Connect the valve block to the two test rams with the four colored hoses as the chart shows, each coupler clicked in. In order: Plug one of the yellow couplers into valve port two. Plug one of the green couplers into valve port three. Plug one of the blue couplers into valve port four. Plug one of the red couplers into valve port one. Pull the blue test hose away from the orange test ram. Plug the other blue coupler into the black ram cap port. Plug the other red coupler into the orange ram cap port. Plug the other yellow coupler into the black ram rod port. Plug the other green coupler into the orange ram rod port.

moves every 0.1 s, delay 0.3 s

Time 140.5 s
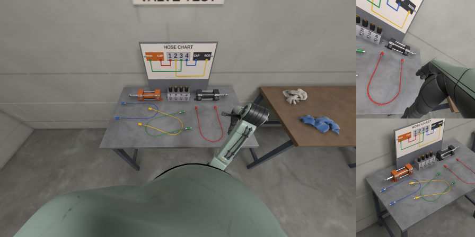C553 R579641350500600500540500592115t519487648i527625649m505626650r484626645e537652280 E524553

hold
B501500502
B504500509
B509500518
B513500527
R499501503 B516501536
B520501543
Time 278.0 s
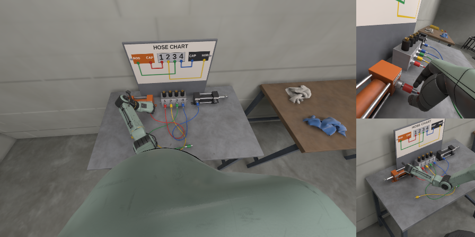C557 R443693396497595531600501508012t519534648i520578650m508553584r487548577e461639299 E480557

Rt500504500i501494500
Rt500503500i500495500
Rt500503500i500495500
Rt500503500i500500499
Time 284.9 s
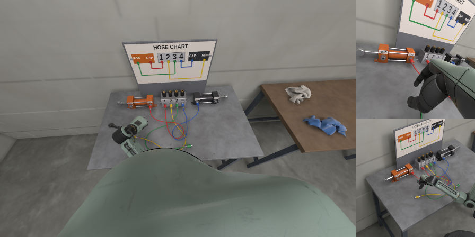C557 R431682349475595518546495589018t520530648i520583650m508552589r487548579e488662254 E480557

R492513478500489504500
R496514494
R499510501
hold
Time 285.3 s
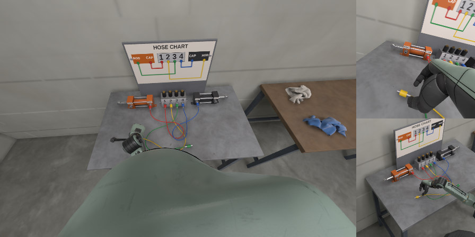C557 R426685333463593506514500599018t520530648i520583650m508552589r487548579e501663240 E480557

hold
hold
R498504504
R494510509500499500500
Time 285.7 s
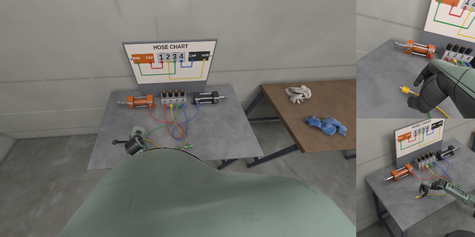C557 R426688333462592505513500599018t520530648i520583650m508552589r487548579e502663238 E480557

R491516513
R490520514501499500500
R491520510501499500500
R492517505
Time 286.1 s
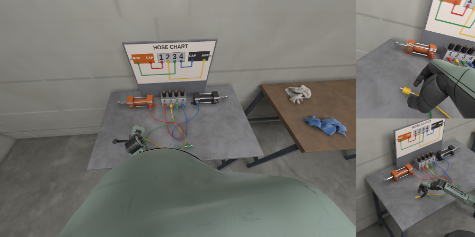C557 R424691336462592504512500599018t520530648i520583650m508552589r487548579e501663240 E480557

R494512501
R497508500
R499504500
hold
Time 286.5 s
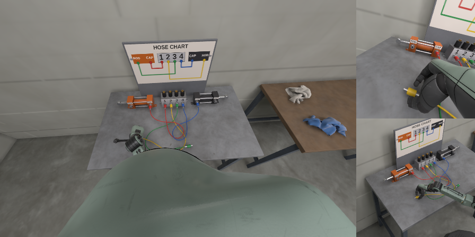C557 R420699340462592504511500599018t520530648i520583650m508552589r487548579e498663243 E480557

R500500500
hold
Ri500498500
Rt500503500i500495500
hold
Rt500503500i500495500
Rt500503500i500495500
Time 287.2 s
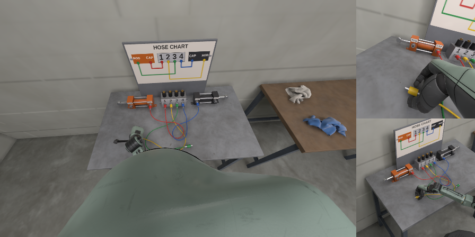C557 R419701340462592505511500599018t520530648i520583650m508552589r487548579e498663243 E480557

Ri501495500
Rt500503501i501495500
Rt500503500i501495500
Rt500504500i500495500
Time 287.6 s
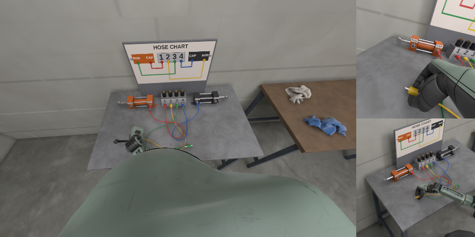C557 R419701340462592505511499599012t520534648i521577650m508552589r487548579e498663243 E480557

Rt500503499i500497499
Rt500510497i501490496m500500497r500501498
Rt501517495i503484494m500500496r500500496
R500499500t502519494i503482493
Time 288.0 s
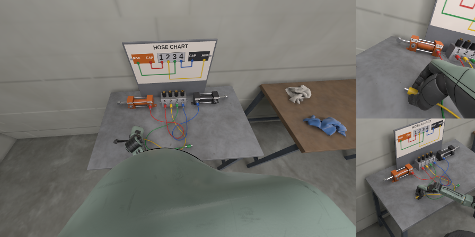C557 R419701340462592505511499599008t520536649i521573651m508552589r487548579e498663243 E480557

R500492500m500500496r500500497
R501482500m500500496r500500497
R509470503500501499500i503482494m500500496r500500497
R519463507499502499500m500500496r500500497
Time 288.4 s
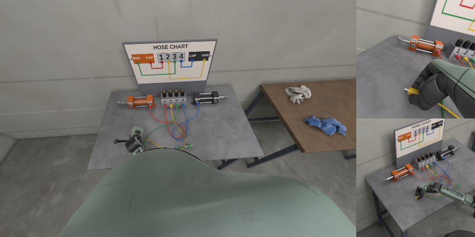C557 R419700340462592505511500599005t519538648i522571650m508552586r487548575e498663243 E480557

R536470512499505499500m500500496r500501497
R550481517500508497500
R558491520501512495500m500500497r499501497
R559497520502515494500
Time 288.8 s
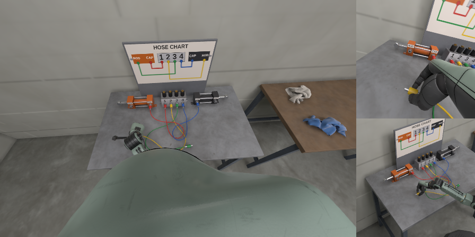C557 R424689341463593505513500599005t519538648i522571650m508553581r487548572e497663244 E480557

R559499519504517493500m500501498r500501498
R559500518506519492500
R559500519507519491500m500501499r500502499
R559500519506519491500
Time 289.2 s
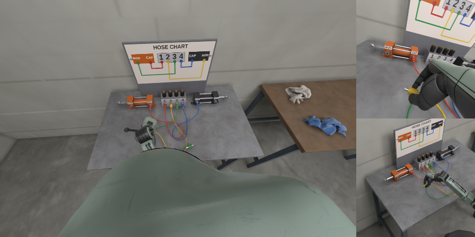C557 R447683350469594512529497596005t519538648i522571650m508553577r486550569e498663242 E480557

R558500519505519493500
R558500520505519494500
R559500521503519496500
R560500521501518498500
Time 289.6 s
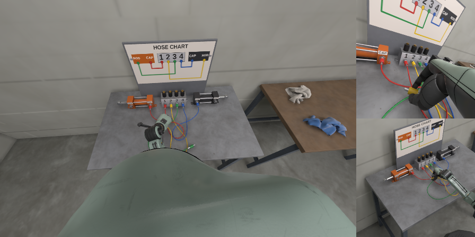C557 R474683359485595527553485583006t519538648i522571650m508554576r486552567e498663240 E480557

R561500521500518501500
R561500521499518503500
R561499521498517504500
R561499521498516506500
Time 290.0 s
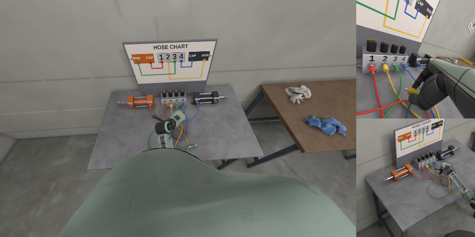C557 R504683369498595532575480563006t520538648i522571650m508554576r486552567e496663249 E480557

R561499521499516507500
R562499520500517507500
R562499520501517506500
R561499520502516505500
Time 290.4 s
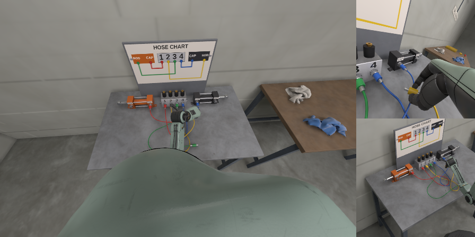C557 R527683377497595531588488545006t520538648i522571650m508554576r486552567e498662261 E480557

R561500521503514504500
R560501522503511502500
R554504523502508500500
R546507525501506500500
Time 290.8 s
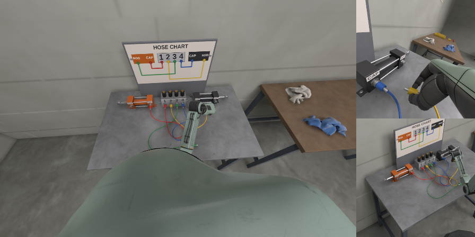C557 R558683387495594533598499520006t520538648i522571650m508554576r486552567e509655282 E480557

R532511525
R518513523501501499500
R507512517
R501510513501501499500
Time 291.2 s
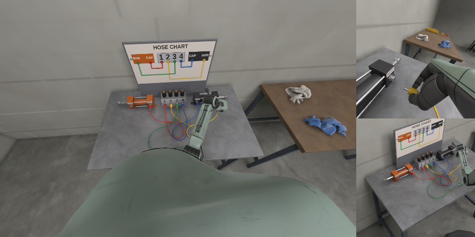C557 R580685398496593535600501509006t520538648i522571650m508554576r486552567e518647295 E480557

R499508509
R500504506
R500502502
hold
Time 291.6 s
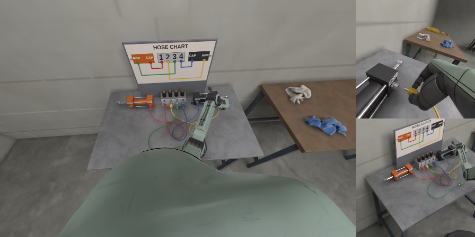C557 R582690405497593536600500508006t520538648i522571650m508554576r486552567e520644299 E480557

R499500500
hold
hold
hold
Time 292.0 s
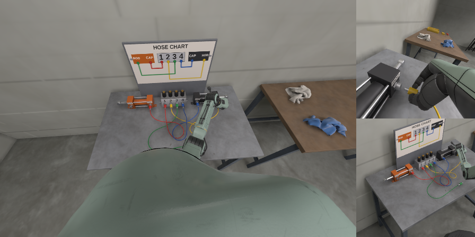C557 R582692406497593536600500508006t520538648i522571650m508554576r486552567e520643300 E480557

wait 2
R500500502499500500500
R500500504499501500500
R500500505499502500500
R500501505498501500500
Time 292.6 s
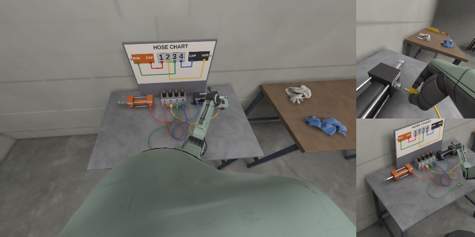C557 R582692407497593536600500508006t520538648i522571650m508554576r486552567e520643301 E480557

R500501505
R500500505
R500499505
R500499504
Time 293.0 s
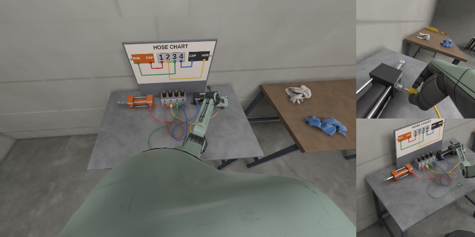C557 R582692409498594534600500506006t520538648i522571650m508554576r486552567e521640304 E480557

R500500502
hold
R500500501
hold
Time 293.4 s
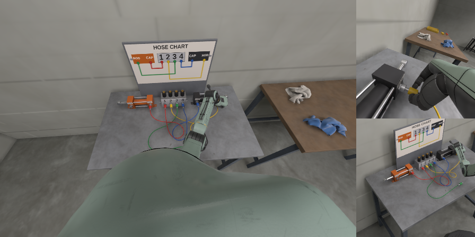C557 R582692411498594534600500506006t519538648i522571650m508554576r486552567e521639306 E480557

Rt504519494i504479492
R500500503t504521494i504477491
R500500505t504522493
R498500506
R497500506i503477490
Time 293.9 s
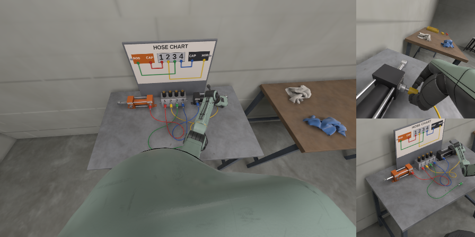C557 R582692411498594534600500506006t519538648i522571650m508554576r486552567e521639306 E480557

hold
hold
R499500502t504516495i502482493
Rt501506498i500494498
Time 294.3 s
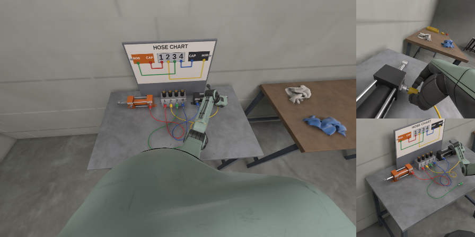C557 R582692412498594534600500506005t519538648i523571650m508554576r486552567e521638307 E480557

R500500501t500499500i500501500
R500500499
R501500499500501500500i501501500
R501501498t500499500
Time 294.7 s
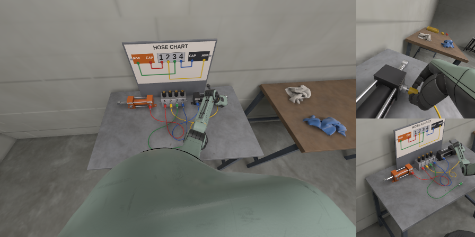C557 R582692412498594534600500506006t519537648i522572650m508554576r486552567e521638307 E480557

R500501495500499500500t500498500i500503500
R500502491t500497500
R500502489500498500500
R500502490t500499500i499503500m500499503r500499502
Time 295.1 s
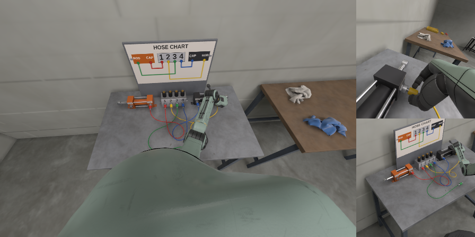C557 R582692412498594534600500505009t519536648i523573650m508554576r486552567e521638307 E480557

R500501494m500499507r500497507
Rt501501500i499502500m500500507r500497508
Ri499501500m500501506r500498508
Rm500501504r500499505
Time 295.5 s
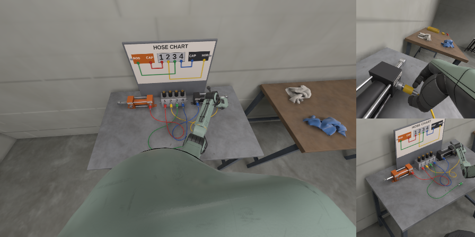C557 R582693408497594534600500508013t519533648i522576650m508554576r486552568e520642302 E480557

R499499500r500500504
Rm500500503
Rt500503500i500497500m500499504
Rt500504500i500495500
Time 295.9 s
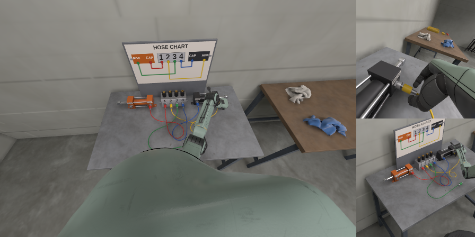C557 R582693407497594534600500508013t520534648i521579650m508554585r486548578e520642302 E480557

Ri500495500
Rt500503500i501495500
Rt500503500i501495500
Rt500503500i501495500
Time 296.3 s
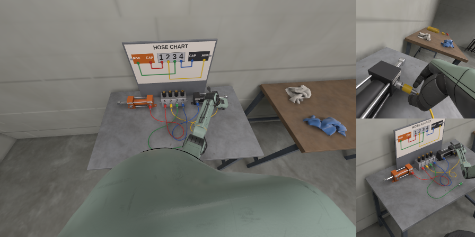C557 R582693407497594534600500508008t520537648i521575650m508553589r486549579e520642302 E480557

Rt499503500i500495500
Rt500503501i499500500
Rt500503499i500495498
Rt501511496i502487495m500500497r500500497
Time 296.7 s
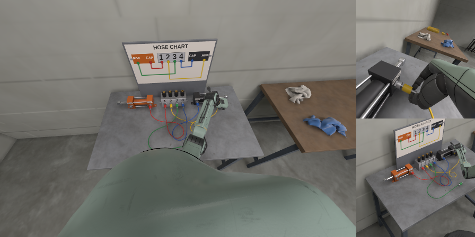C557 R582693407497594534600500508003t520540648i522571651m508553589r486549579e520642302 E480557

Rt501512496i502485495m500500496
Ri502487496r500500496
R500500502t501514496i503485495m500500496r500500497
R499500504t501517494i503483493m500500496r500500497
R497499507t502520492i504480491m500500496r500500497
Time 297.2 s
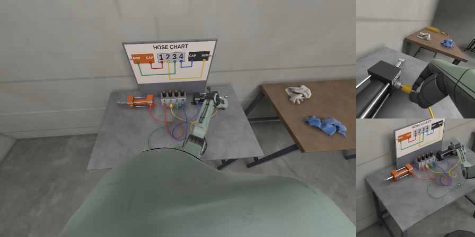C557 R582693407497594534600500508000t520542648i522568650m508553587r486549577e520642302 E480557

R496499509t502522491i504477490m500500496r500501497
R495499510t503524490i505474488m500500496r500501497
R494499511t503524490i504472487r500501497
R492498514t502525490i503470486m500500497r500501497
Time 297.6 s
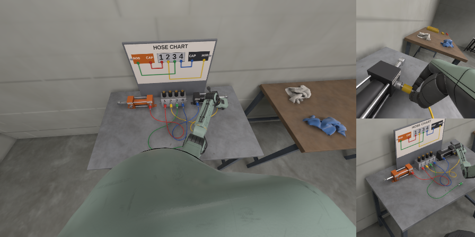C557 R582693408497594533600500507000t520543648i522568650m508553582r486549573e520642303 E480557

R492499513i506471487m500501497r500501497
R493499512
hold
Rt503525490i506468486r500501499
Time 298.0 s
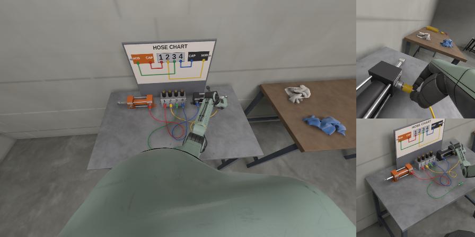C557 R581693410498594533600500506000t519545647i522569650m508553577r486550569e520640305 E480557

hold
hold
R497500506
R500500502
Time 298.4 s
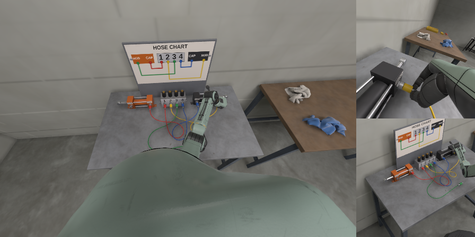C557 R581693410498594533600500506000t519546647i521570650m508554576r486551568e520640306 E480557

R501501500501498500500
R502501498
Rt503526489
R501501499
